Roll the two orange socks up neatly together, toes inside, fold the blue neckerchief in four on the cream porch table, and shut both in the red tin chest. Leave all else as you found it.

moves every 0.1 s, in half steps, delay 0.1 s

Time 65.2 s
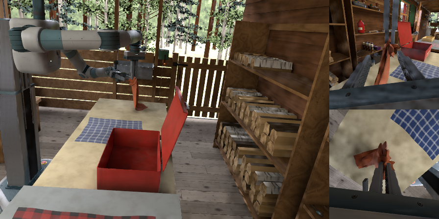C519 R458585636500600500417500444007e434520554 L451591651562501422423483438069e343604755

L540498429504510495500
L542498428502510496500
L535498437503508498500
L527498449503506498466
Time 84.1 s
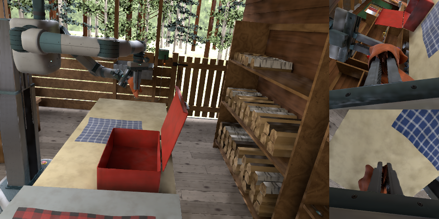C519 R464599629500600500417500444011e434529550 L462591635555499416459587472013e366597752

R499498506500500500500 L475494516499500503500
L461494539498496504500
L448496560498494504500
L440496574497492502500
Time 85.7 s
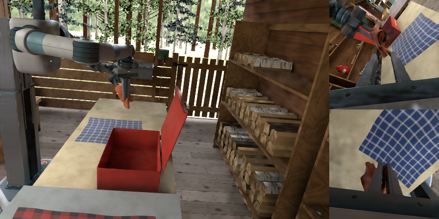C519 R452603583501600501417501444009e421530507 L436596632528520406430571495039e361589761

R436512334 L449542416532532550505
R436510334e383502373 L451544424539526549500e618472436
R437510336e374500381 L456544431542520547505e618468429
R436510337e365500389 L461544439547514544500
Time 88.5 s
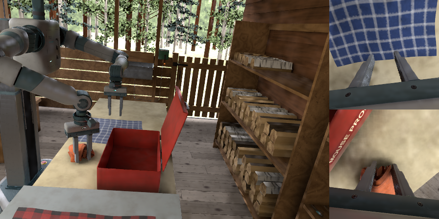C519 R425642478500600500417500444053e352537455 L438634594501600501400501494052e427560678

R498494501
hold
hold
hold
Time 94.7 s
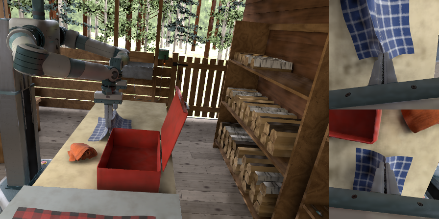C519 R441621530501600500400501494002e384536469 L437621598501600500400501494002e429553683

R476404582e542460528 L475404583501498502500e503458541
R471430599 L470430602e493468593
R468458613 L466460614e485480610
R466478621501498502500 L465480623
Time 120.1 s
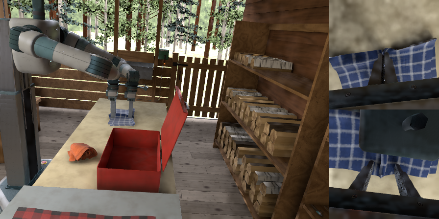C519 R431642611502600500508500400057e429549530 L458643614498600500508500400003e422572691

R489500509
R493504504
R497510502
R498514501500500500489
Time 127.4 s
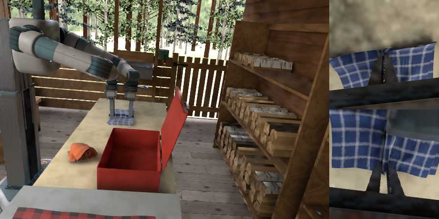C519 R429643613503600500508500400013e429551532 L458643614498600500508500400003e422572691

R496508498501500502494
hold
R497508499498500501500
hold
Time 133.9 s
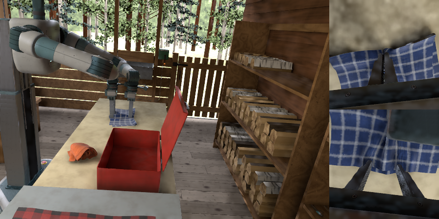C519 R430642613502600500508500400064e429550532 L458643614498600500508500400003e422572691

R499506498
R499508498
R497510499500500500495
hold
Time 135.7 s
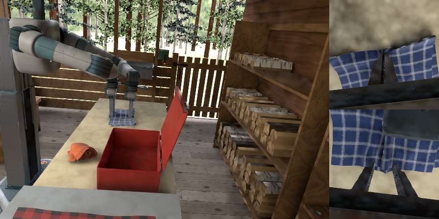C519 R429639613502600500508500400048e429549531 L458643614498600500508500400003e422572691

hold
hold
hold
R499498506500500500497
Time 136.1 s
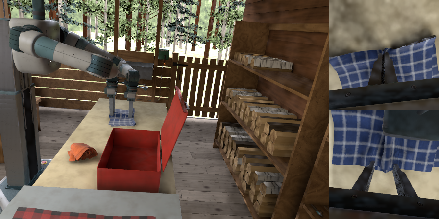C519 R429639613502600500508500400048e429549531 L458643614498600500508500400003e422572691

R498498508500500500492
R499498513
R499498513
R498502508
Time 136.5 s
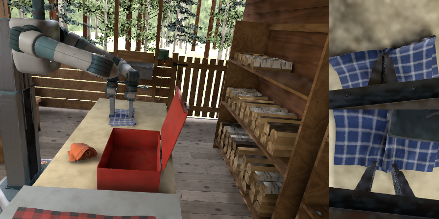C519 R429639614502600500508500400040e429549532 L458643614498600500508500400003e422572691

R497504502
R499508498
R500508496
R500508496
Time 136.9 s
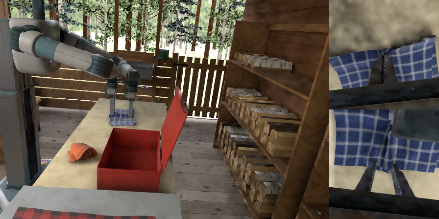C519 R429640614502600500508500400040e429549533 L458643614498600500508500400003e422572691

R498508494
R498508494
R499508491
R499508491
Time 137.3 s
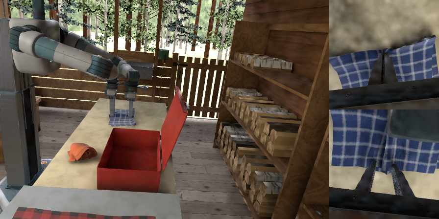C519 R429641613502600500508500400040e429550532 L458643614498600500508500400003e422572691

hold
R498504497
hold
hold
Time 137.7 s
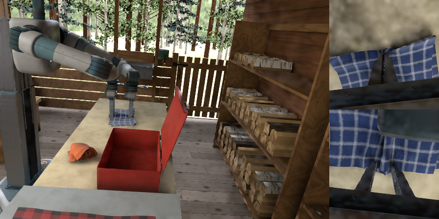C519 R429642612502600500508500400040e429551531 L458643614498600500508500400003e422572691

hold
R499496498500500500506
R498494501500500500526
R499492506
R499494510
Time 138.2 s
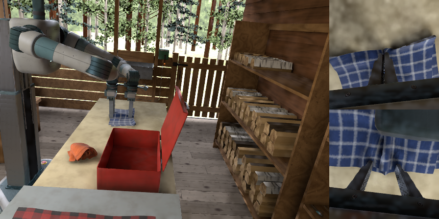C519 R429642612502600500508500400066e428551531 L458643614498600500508500400003e422572691

R501498509
R499502506
R499508503
R498512501500500500489
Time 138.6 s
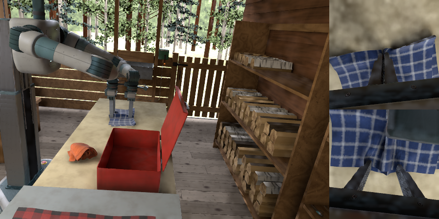C519 R430642613502600500508500400066e429551532 L458643614498600500508500400003e422572691

R498510501
R498506501499500498489
hold
R497506499500500500490
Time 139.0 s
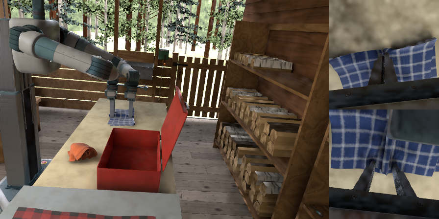C519 R430643614502600500507500400044e429551532 L458643614498600500508500400003e422572691

hold
R497506499500500500490
R496506500500500500490
R496506500500500500490
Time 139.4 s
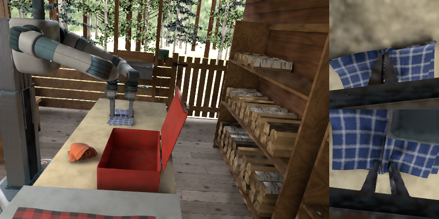C519 R430643614502600500507500400026e429551532 L458643614498600500508500400003e422572691

R496506500500500500490
R496506500500500500492
R496506500500500500492
hold
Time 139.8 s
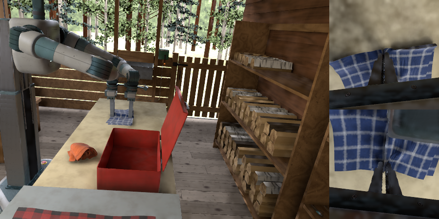C519 R430643614503600500507500400008e429551532 L458643614498600500508500400003e422572691

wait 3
R494496499 L497494502
R494486499 L497484502
R496474498500500500495 L498474501
R497468499 L498466501
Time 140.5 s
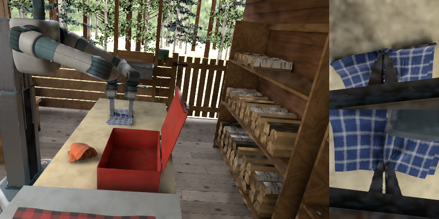C519 R429642614503600500507500400006e429551532 L458642614498600500508500400003e422572691

R498474501 L497474499
hold
R498494501
hold
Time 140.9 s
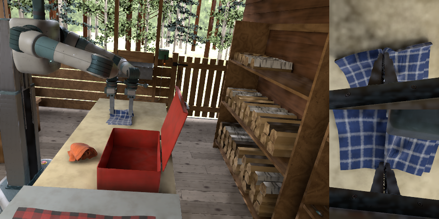C519 R429638613503600500507500400003e429549532 L458638614498600500508500400003e423570691

L498498501
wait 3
R499470498 L497470499
R500440496e505456492 L498438497
R501408490 L498408489
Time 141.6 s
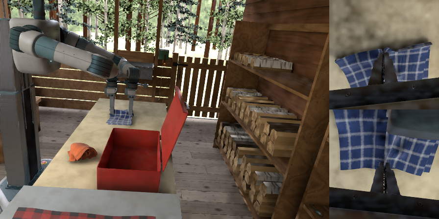C519 R429638613503600500507500400003e429548532 L458638614497600500508500400003e423569691

R500394481 L498392482
R500384474 L499384472
R501386471 L499384472
R496410483500498500500 L500408486
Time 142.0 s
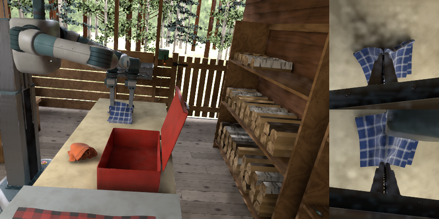C519 R430622611503600500507500400003e429537528 L458622612498600500508500400003e426561690

R495444503 L498444504e511456502
R494494528 L495494529e504474528
R495534548498500501500 L495534548500498500500
R494560561 L494560561
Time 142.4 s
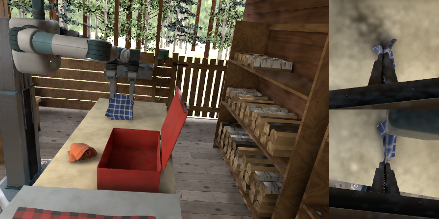C519 R429611610503600501508500400003e429530526 L458611611498600500508500400003e428553689

R493568566 L492568565
R493568566 L491568568
R491568568 L491566568
R491566568 L491566568
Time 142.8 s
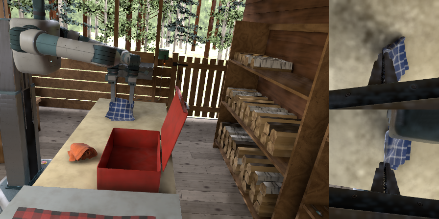C519 R429621620502600499508499400003e432538537 L457621621498600500509500400003e426558699

R493564566 L493566566
R493560559 L494562561
R493556552e500538555 L493556552
R493554545 L493552545
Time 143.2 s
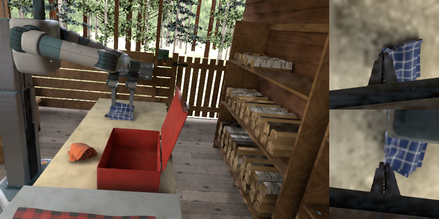C519 R428632631502600499508499400003e433546549 L456632632498600500509500400003e422563709

R494550539502500499511 L494550539500500500511
R496536527 L496534527
L498518516
R499504506
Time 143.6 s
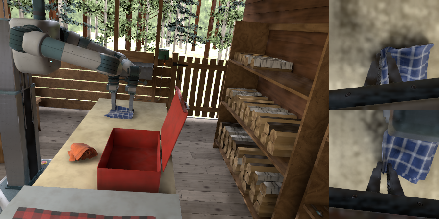C519 R427641638502600500508499400014e432551556 L456640639497600500508500400014e418567714

L497500499
R497498499
hold
hold
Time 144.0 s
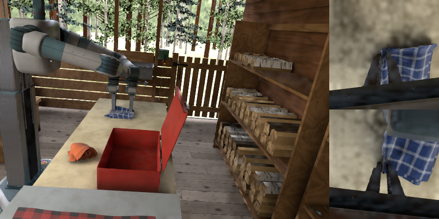C519 R427641638503600500508500400014e432552557 L456641639498600500509500400014e418568715

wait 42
R498498501500500500520 L498498501500500500520
R498496508 L498496508
R497494518500500500522 L497494518500500500536
R496486524 L496486524
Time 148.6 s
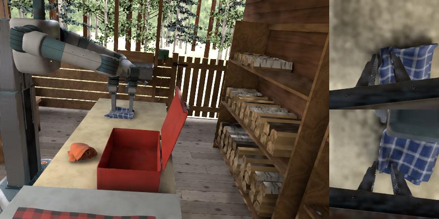C519 R427641639503600500508500400047e432552557 L456641640497600500509500400047e418568715

R496476524 L496476524
R496458517 L496456517
R495444508 L497442507
R497450502 L497450502
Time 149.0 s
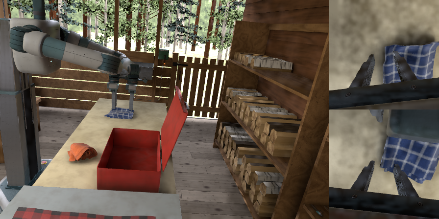C519 R427637643503600500508500400050e433550560 L455637643498600499508500400050e417566718

L497470499
hold
hold
hold
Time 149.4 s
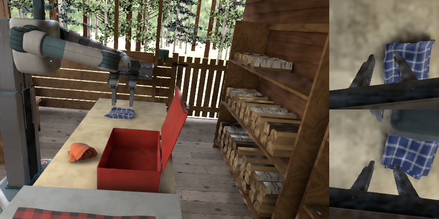C519 R427632643503600500508500400050e433546560 L455632644498600500508500400050e418563719

hold
hold
hold
R498498497
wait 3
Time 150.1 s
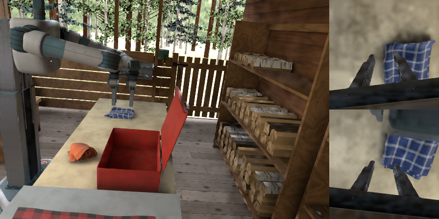C519 R427632643503600500508500400050e433546560 L455632644497600500509500400050e418563719

R499518498 L498520497
R499538498 L498540497
R497550499 L499552498
R497548499 L499548498
R497538499 L497538499
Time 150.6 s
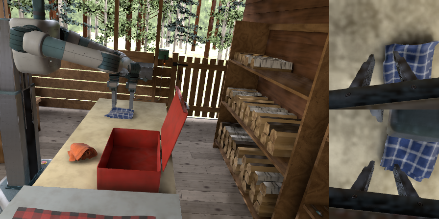C519 R427637642502600500508500400050e433549561 L455637643497600500509500400050e417566719

R498528497500500500487 L497528499500500500487
R498518494 L498516494
R500508488500500500476 L500506488500500500476
R499502484 L499502484
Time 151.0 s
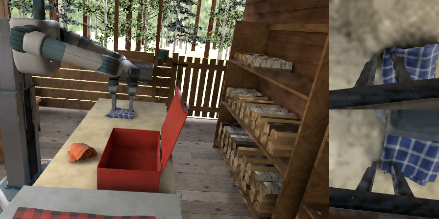C519 R427643642502600500508500400037e432553561 L455643643497600500509500400037e417568718

R499502484502500499490 L499502484500500500488
R500502481500500500490 L499500484
R500502481500500500492 L499500484500500500494
R500502481500500500493 L499500484500500500494
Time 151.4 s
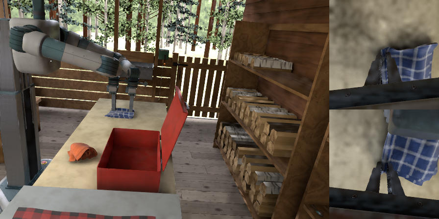C519 R427643640503600500508500400015e432553559 L456643641497600499509500400013e417569716

R500502481500500500494 L499500484502500499495
R499502487500500500494 L499500487
R499502491500500500495
L498500494500500500500
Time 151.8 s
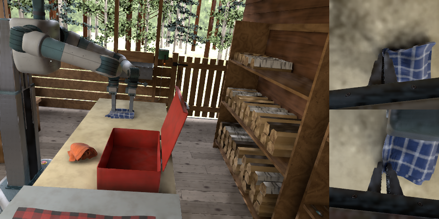C519 R427643638503600500508500400011e432553556 L456643639498600500509500400003e418569714

R498502497
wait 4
R498498497
R498494497500500500513
hold
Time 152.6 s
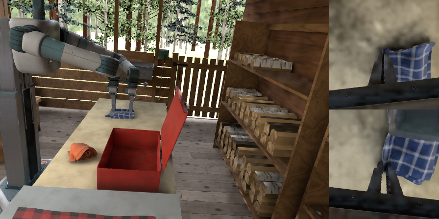C519 R427642637503600500508500400011e432552556 L456643638498600500509500400003e418569713

hold
L497500499
R497496499500500500511
R498496501
